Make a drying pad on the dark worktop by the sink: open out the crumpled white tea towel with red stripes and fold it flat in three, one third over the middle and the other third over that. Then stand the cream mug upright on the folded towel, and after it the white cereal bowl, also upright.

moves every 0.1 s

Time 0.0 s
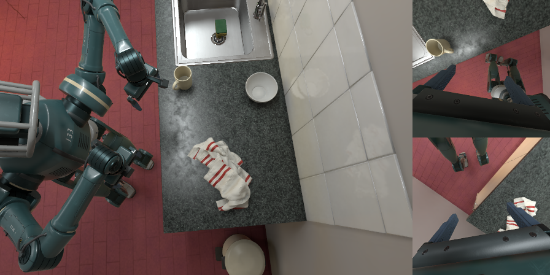C575 R431721279500600500551500586110e389682219 L445712345499600501449500414110e410670409

hold
L500500501
L502500504500498499500
L505501509500495498500
L507501514501492497500
L508502520501488496500e489506508
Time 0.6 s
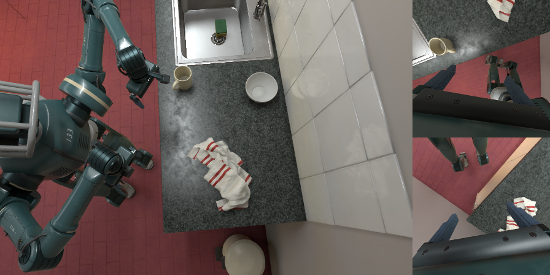C575 R431721280500600500551500586110e389682219 L447712348501600501453501412110e409672411

L510503525501485495500e485509511
L511504530501483494500e485513513
L511506534501482494500
L511508537501480493500
L510510537501479494500e485521515
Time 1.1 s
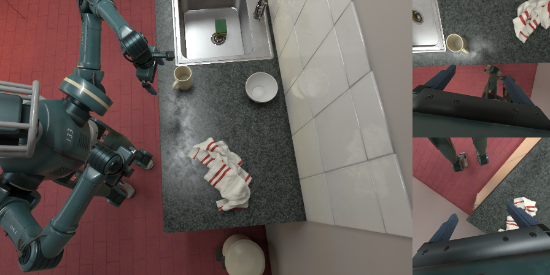C575 R431721280500600500551500586110e389682219 L453715365512599504486506401110e400680418

L509512537500478494500e488526515
L508514536500479495500e489527514
L507516534500479495500e490527512
L507517530500480495500e493527511
L506518526499482496500e495527509
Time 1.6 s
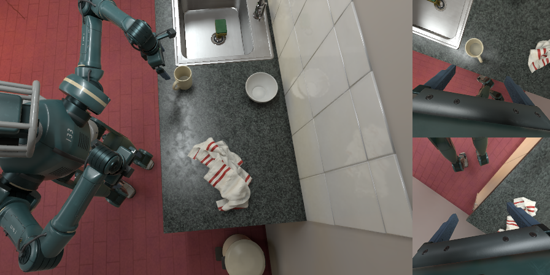C575 R431721280500600500551500586110e389682219 L457723383519598509525504403110e395695426

L505518522499484497500e496524507
L505517518500486497500e498523506
L504515514500489497500e500521504
L503513510500491498500e501518503
L503510508500492499500e502513502
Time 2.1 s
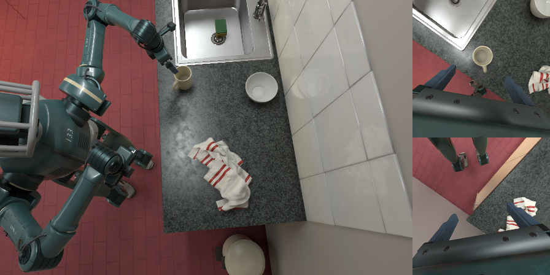C575 R431721280500600500551500586110e389682219 L460732392522597513548501412110e393707428

L503507505500495499500e500509502
L501504503500497499500e500506501
hold
hold
L504505502e497493499
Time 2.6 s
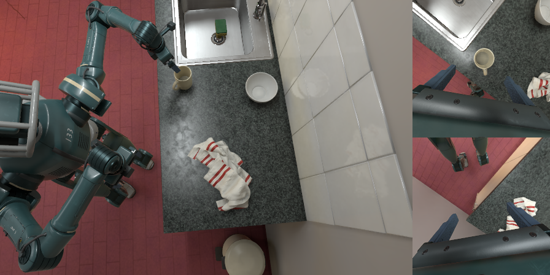C575 R431721280500600500551500586110e389682219 L461734394522597514553500415110e394709429

L508512504e494490499
L514522508e496493499
L518529512
L518534512
L514534509
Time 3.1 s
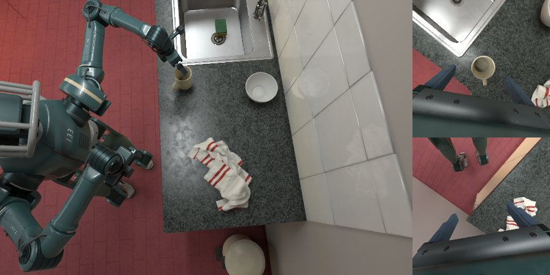C575 R431721280500600500551500586110e389682219 L467744398522597514553500415110e393706428

L509527505
L504518502
L501509500
hold
hold
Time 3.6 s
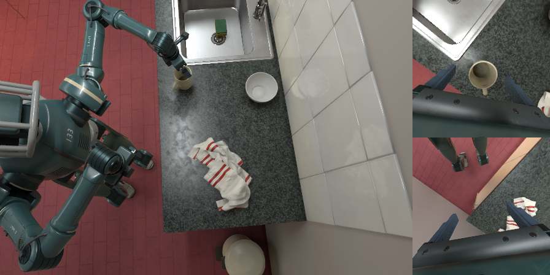C575 R431721280500600500551500586110e389682219 L470755399522597513553500415110e393706428

L500504500
L500510499
L500519497
L501526496
L501529495e506504500
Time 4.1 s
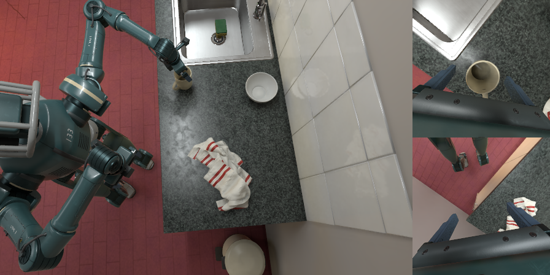C575 R431721280500600500551500586110e389682219 L471764398522597513553500415110e394706428

L501529496
L500526497
L500521498
L500514499
L500508500
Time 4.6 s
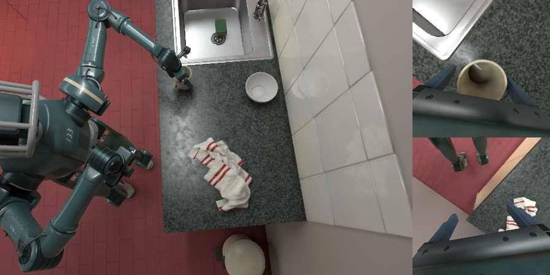C575 R431721280500600500551500586110e389682219 L471775397522597513553500415110e396707428

L500503500
L500501500
hold
hold
L500500500500500500460
L500500500500500500460
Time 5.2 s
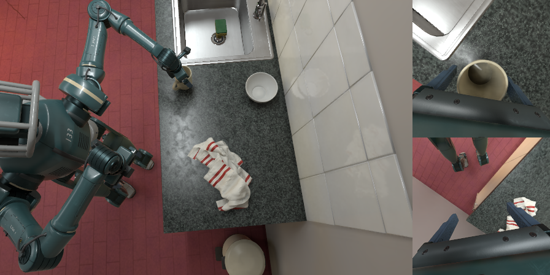C575 R431721280500600500551500586110e389682219 L471776397522597513553500415100e396707428

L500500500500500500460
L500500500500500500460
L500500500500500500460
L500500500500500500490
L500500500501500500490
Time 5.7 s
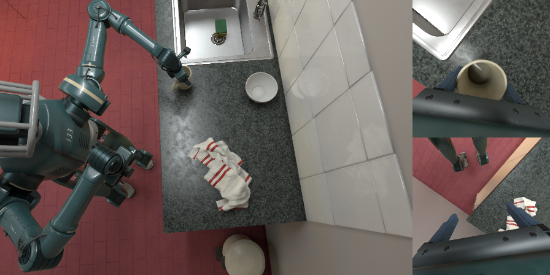C575 R431721280500600500551500586110e389682219 L471776397522597513553500415080e396707428

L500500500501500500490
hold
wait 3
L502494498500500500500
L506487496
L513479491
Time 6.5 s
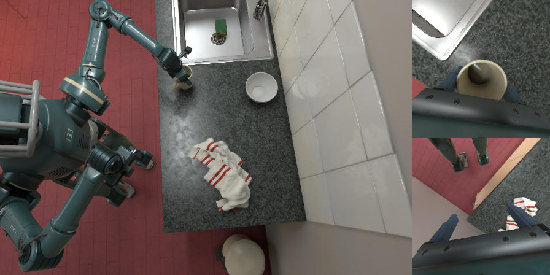C575 R431721280500600500551500586110e389682219 L472773396522597514553500415080e398707428

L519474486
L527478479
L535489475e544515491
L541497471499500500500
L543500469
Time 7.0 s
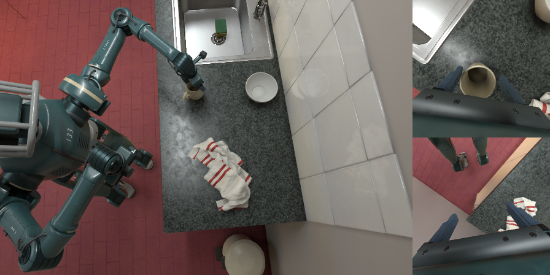C575 R431721280500600500551500586110e389682219 L490765383522597513553500415082e417713424

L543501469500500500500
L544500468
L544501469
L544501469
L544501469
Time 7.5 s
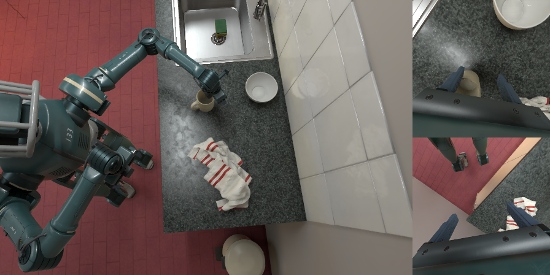C575 R431721280500600500551500586110e389682219 L514765366521597514553500415071e442721408

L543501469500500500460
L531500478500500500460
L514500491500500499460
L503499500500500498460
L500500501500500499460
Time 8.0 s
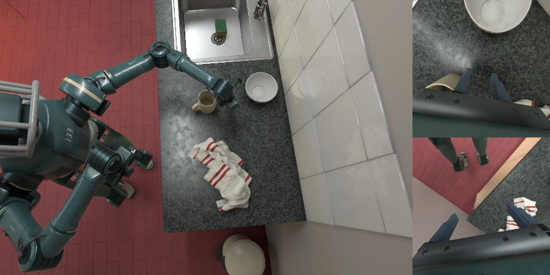C575 R431721280500600500551500586110e389682219 L525765358522597514553500415042e453724395

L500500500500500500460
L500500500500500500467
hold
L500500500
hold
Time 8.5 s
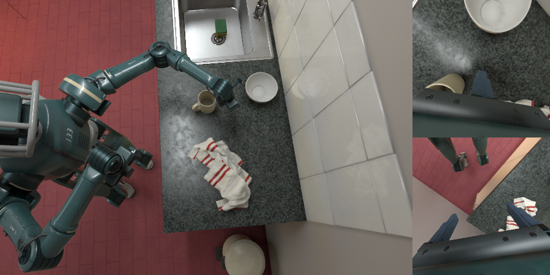C575 R431721280500600500551500586110e389682219 L525765358522597514553500415000e453724395

L499500500500500500540
L496496501500501501540
L492492502499502501540
L486487504499503502540
L481486506499504502540
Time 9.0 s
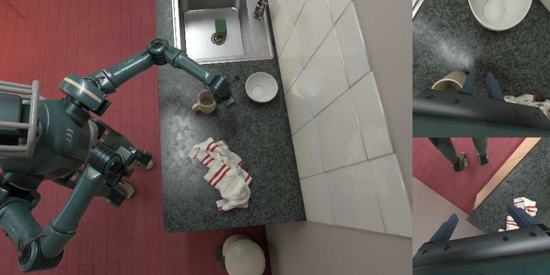C575 R431721280500600500551500586110e389682219 L520761360520597512550500413030e451723398

L477489506499503501540
L473494507499501501540
L471497508500500501540
L471499508500500500540
L473500508500500500540
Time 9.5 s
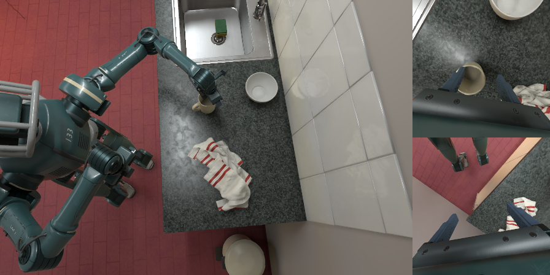C575 R431721280499600500551500586110e389682219 L505758364520597511548500412075e442720408

L475500507500500501540
L481500505
L489500503500500500500
L495500501
L499500500
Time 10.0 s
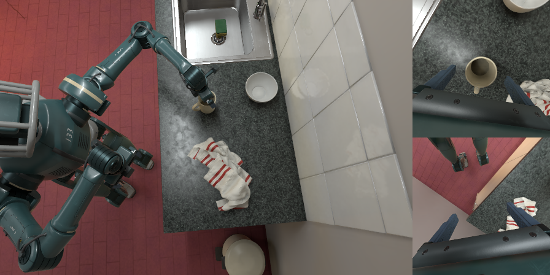C575 R431721280500600500551500586110e389682219 L498759366520597511548500412110e436718413

hold
hold
L500504500
L500510500
L501517501
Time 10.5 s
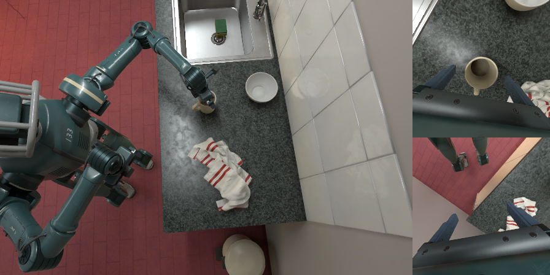C575 R431721280500600500551500586110e389682219 L498761366520597511548500412110e436718413

L502523502
L502525502
L502526501
L502522500
L501518500
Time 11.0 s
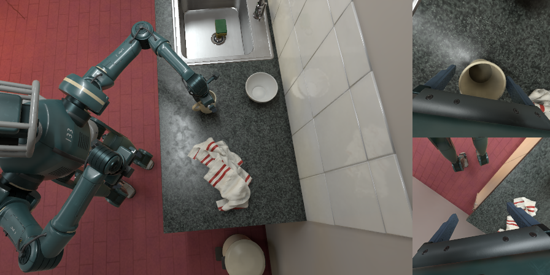C575 R431721280500600500551500586110e389682219 L499774366520597511548500412110e435719414

L500512500
L500507500
hold
L500501500
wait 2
L499500500500500500460
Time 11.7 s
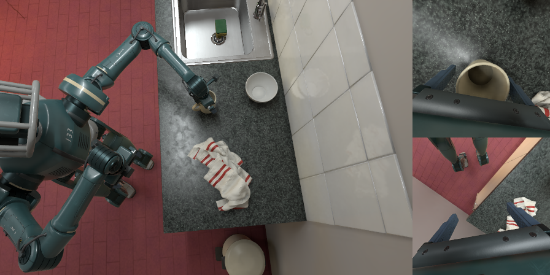C575 R431721280500600500551500586110e389682219 L499777366520597511548500412110e436720414

L499500500500500500460
L500500500500500500460
L500500500500500500460
L500500500500500500460
L500500500500500500460
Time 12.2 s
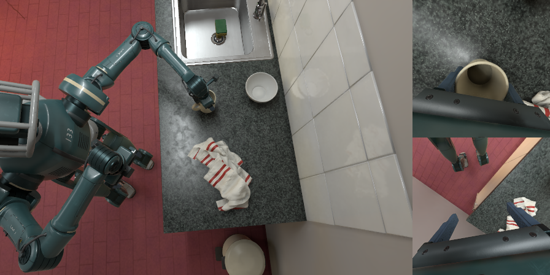C575 R431721280500600500551500586110e389682219 L499777366520597511548500412080e435720414

L500500500500500500490
L500500500500500500490
L500500500500500500490
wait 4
L504495498
L509490495
L519485490
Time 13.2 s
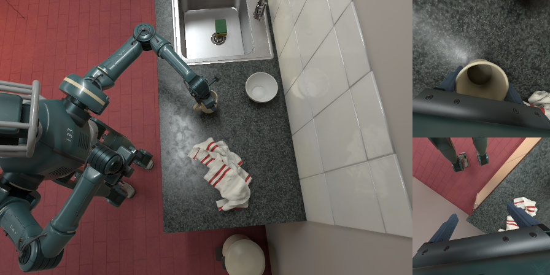C575 R431721280500600500551500586110e389682219 L502775365520597511548500412079e437720413

L528483486
L536487482
L542493479500500500500
L545498477e532505460
L546500476e530503456
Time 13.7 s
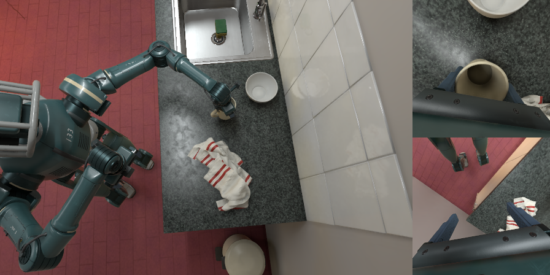C575 R431721280500600500551500586110e389682219 L523770354519598511548501412079e452725396

L546500477
L544502478
L539506481
L533510483
L523512489
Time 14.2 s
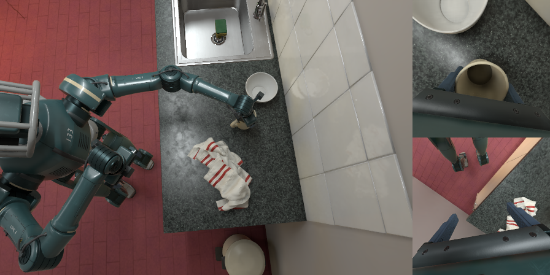C575 R431721280500600500551500586110e389682219 L544773343519597511548500412079e464726369

L512512494
L505509498500500500500
L502505500
L501504500
hold
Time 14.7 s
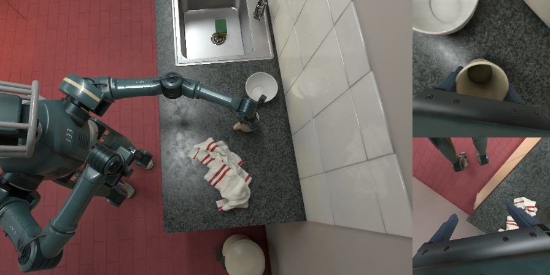C575 R431721279500600500551500586110e389682219 L547776342520597511548500412079e465726362

hold
hold
L499505501500500500525
hold
hold
hold
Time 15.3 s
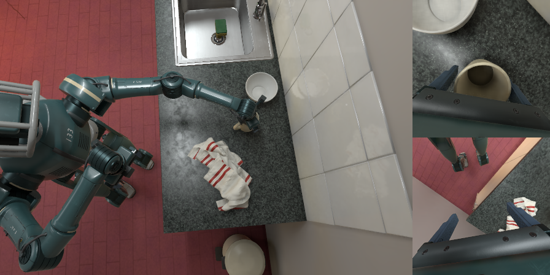C575 R431721280499600500551500586110e389682219 L547777342520597511548500412104e465727363

hold
hold
hold
hold
R504503499501504500493 L500494500
R510507497503510499486 L500487500
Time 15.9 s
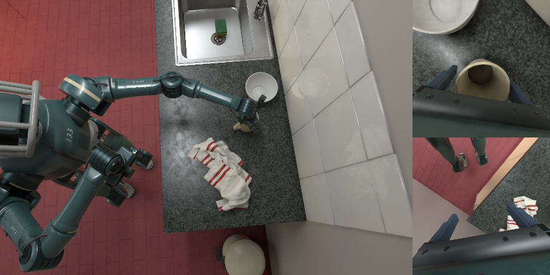C575 R432722279500600501555499584105e389683219 L546775342520597511548500412104e465726363

R517513495506517498500 L501477500
R523518493508522498489 L499470499500499500492
R527521492508526498500 L494469497500496500500
R529521491509528497494 L488475494499491501490
R530521491509529497500 L480484490498484501500
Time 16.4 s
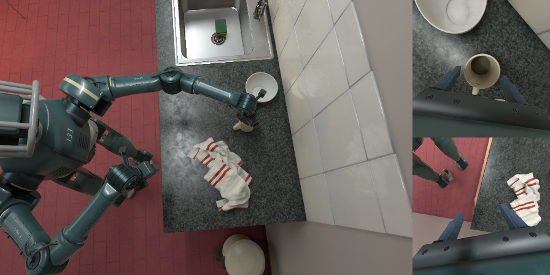C575 R446732275508599515586486550083e390689214 L543761341518598512557499418089e465721365

R530521491509528497493 L473492486497478500494
R531521491509529497500 L469498484497474500500
R530521491509528497493 L468500483497473501493
R530521490510528497500e501510495 L467502482497473501500
R530521490510529497493 L466503482497473501493
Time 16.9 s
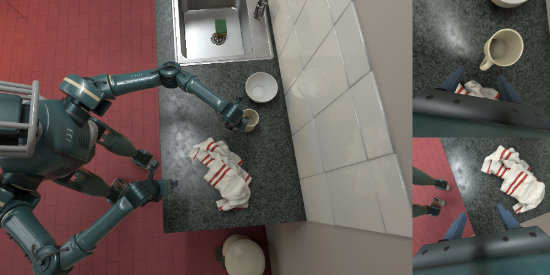C575 R462743270523595524597478495065e390696211 L525761332512598514588495453072e463723372

R530520490509529497500 L467504483497473501500
R530521490509528497494 L468505482496473501493
R531521489509528497500 L468507481496473501500e498505505
R530521489509529497493 L468509482497473501493e498500506
R530521489509529497500 L468509482497473501500e498502505
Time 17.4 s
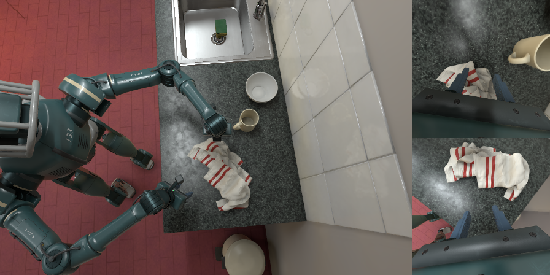C575 R479755265540589522579479442049e393703211 L508764322505599512600495502055e462726375

R530520489509528497493 L468508481497473501493e498503504
R530520489509528497500 L468509481497473501500e499503502
R530521488509529497493 L469509482497473501494
R530521487509529497500 L469510482496473501500
R529520487509528497497 L469509481496473501496
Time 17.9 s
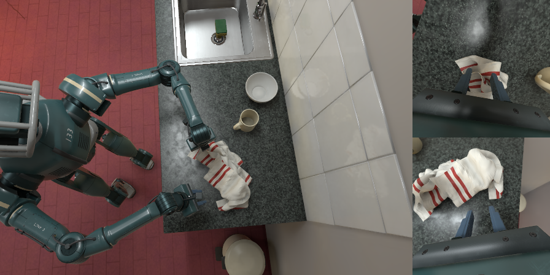C575 R494765259552584513542488410035e398710218 L492769314500600507589497545042e461729377

R527520488509527497500 L470508482497474501500
R525519489508526497500 L472508483498476500500
R519514492506520498500 L479507488498482500500
R513509495504513499500 L487504492498488501500
R507504497 L494501496499494501500
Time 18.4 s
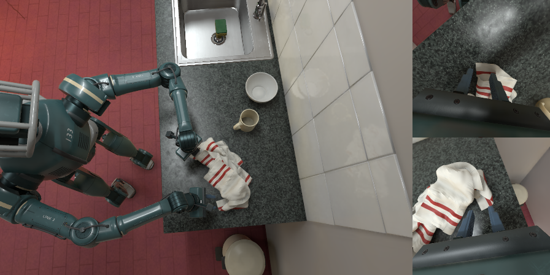C575 R506774254558581501502500400032e403717228 L479773306497600502565500576038e461732376

L498500498500498500500
hold
hold
R503504500500500499500 L500505500
R507509501500501498500 L499511500
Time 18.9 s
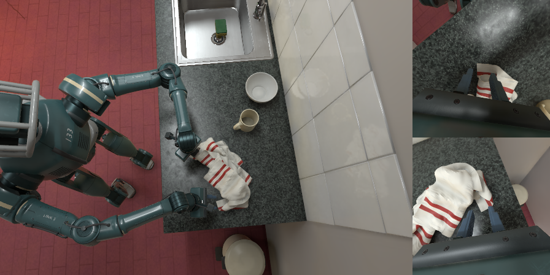C575 R507775254559581501501500400032e403718229 L478774306497600502565500576038e461733376

R512515503500500496500 L498520500
R515519503500500495500 L497526500
R514521503500500495500 L497526499
R511519502500500496500 L497522499
R507515501 L498517499
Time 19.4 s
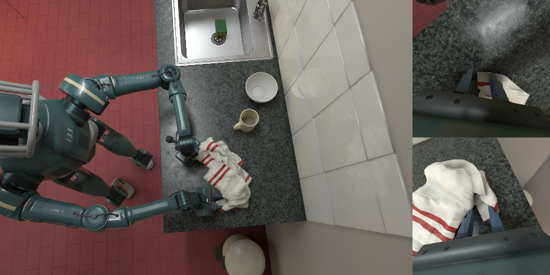C575 R513784255565576501501500400032e405727238 L477785305497600502565500576038e460737377

R503511500 L499512500
R501507500 L500508500
R500505500 L500508500
hold
R501503500500500500500
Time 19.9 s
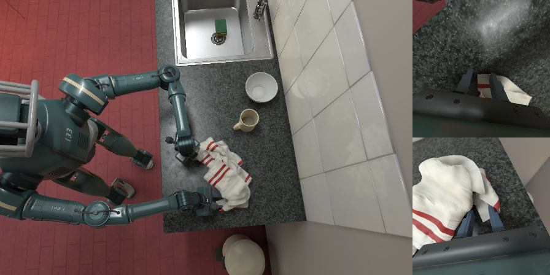C575 R513787255566575501501500400032e405730241 L477788305499600502565499576038e459738377

hold
hold
R500503498500500501490 L502505503500500501462
R501503496500500501490 L504504505
R501503496500500501490 L504503504
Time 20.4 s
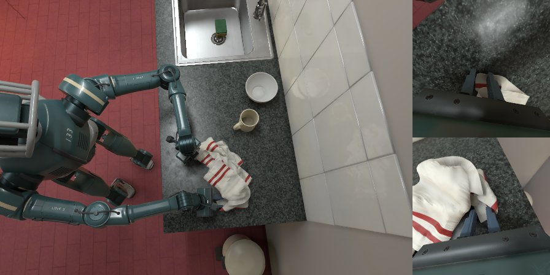C575 R514787254566575501501500400021e405730241 L478788306499600503564498576021e459738377

R500503499500500500478
hold
hold
R499504501501500501500
hold
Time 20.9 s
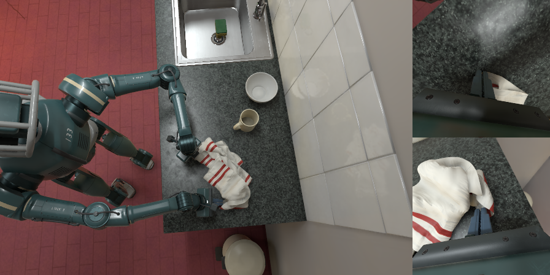C575 R514787254566575501501500400002e405730240 L478787306498600502565499576002e459738377

R499502501 L500502500500500501500
R498497501 L499497500
R497489500 L497489500
R495475499 L495475501500501500500
R492464500500501501500 L495464502500502499500
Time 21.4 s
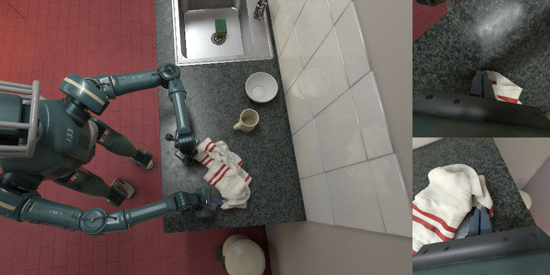C575 R512780254566575501501500400002e405725235 L477780307498600502565499576002e460736378

R490460502501502501500 L498460508500504496500
R489460504501503502500 L502460515501507494500
R488462506502504502500 L506462522501511491500
R488463507502505503500 L509463526502513489500
R488464508502505503500 L511463527502513488500
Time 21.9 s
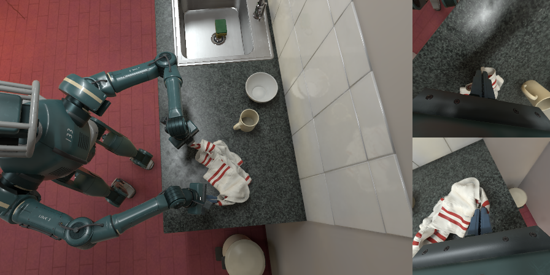C575 R507761256563577499495502400002e402710228 L479761315512599503575489565002e458727385

R488464508502505503500 L511463528502514488500
R487464507502505503500 L511464528502514488500
R487463507502505503500 L511463528502514487500
R487464508503505503500 L511463528502514487500
R488465509503505503500 L511463527502513488500
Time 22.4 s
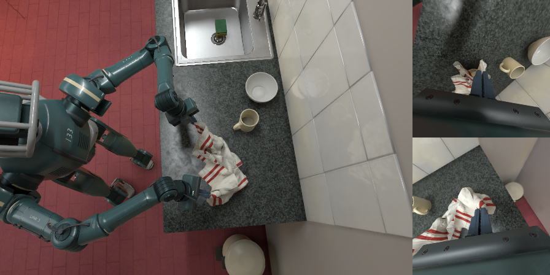C575 R500741260559581496485506401002e400698228 L485741331535594500584468543002e451720398

R488463508502505502500 L509463527502512488500
R488463508501505500500 L506463528501511488500
R489462509500503497500e491475503 L501461531500509487500
R490461510500502494500 L496460533500506488500
R490460511499501492500 L492460534499503488500
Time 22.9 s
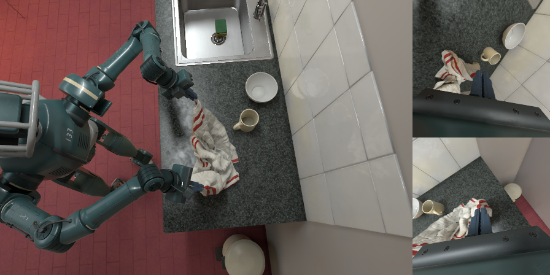C575 R493719266562578493478508403002e396685230 L486719348556582492581447527002e439715411

R491460511499501490500 L490460534498501488500
R491460510499501489500 L489459535498500489500
R491460511499500490500 L488459535499501489500
R492461510499500490500 L489461534499501489500
R492465509499500491500 L490465531498501490500e483504510
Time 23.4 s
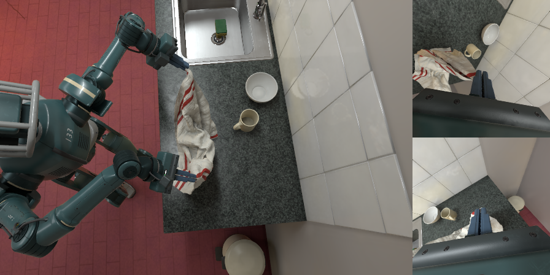C575 R488697271575565491479510403002e389674230 L480697367572569488569433528002e424714421

R494473507499500493500 L493473524499500492500e490504505
R496483505499501495500 L496483516500500495500e495503503
R499492502 L498492507500500497500
R500498500
hold
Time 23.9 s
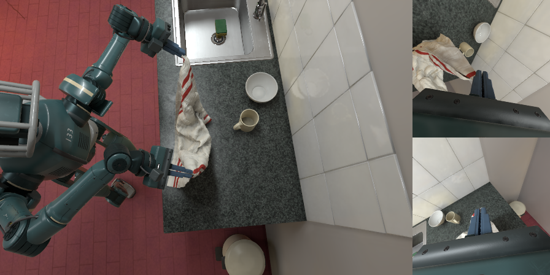C575 R487691273579560490479510403002e386670231 L478691373577563487564428528002e421716422

hold
L500500500
hold
R500500500
hold
